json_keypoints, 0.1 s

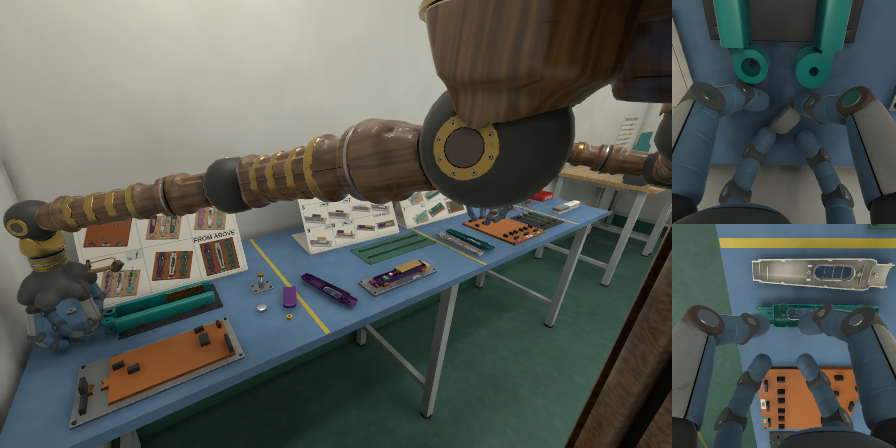R 611 -451 929, 0 0 -100, 80 -60 0, 48, tips 0 -34 179, 34 0 179, 0 34 179, -34 0 179. L 630 818 819, 0 1 -100, -58 -82 0, 35, tips 0 28 179, 35 0 179, -1 -27 180, -35 0 179. Base. Camera -125 494 1339, 84 -38 -39, -40 -91 2
{"right": {"points": [610.9, -451.0, 1048.8, 583.1, -430.9, 928.8, 638.0, -471.7, 928.8], "thumb": [0.0, -34.1, 179.1], "index": [34.3, -0.4, 179.2], "middle": [0.3, 33.9, 179.1], "ring": [-34.0, -0.2, 178.9]}, "left": {"points": [630.2, 817.5, 939.0, 614.1, 795.6, 818.8, 646.2, 840.8, 819.1], "thumb": [0.0, 27.9, 179.3], "index": [34.7, 0.2, 178.6], "middle": [-0.7, -27.2, 179.7], "ring": [-34.9, 0.0, 178.8]}, "base": [0.0, 0.0, 0.000]}

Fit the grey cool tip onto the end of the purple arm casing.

{"right": {"points": [610.9, -450.9, 1048.8, 583.2, -431.0, 928.8, 638.0, -471.7, 928.8], "thumb": [0.0, -34.2, 179.1], "index": [35.1, -0.4, 179.1], "middle": [-0.4, 34.6, 179.1], "ring": [-34.3, -0.5, 178.8]}, "left": {"points": [630.0, 817.6, 940.9, 614.7, 796.7, 820.8, 645.2, 839.6, 821.0], "thumb": [0.0, 25.9, 178.7], "index": [35.2, 0.3, 179.2], "middle": [-0.4, -25.8, 178.8], "ring": [-35.1, 0.1, 178.7]}, "base": [0.2, 0.0, 0.000]}
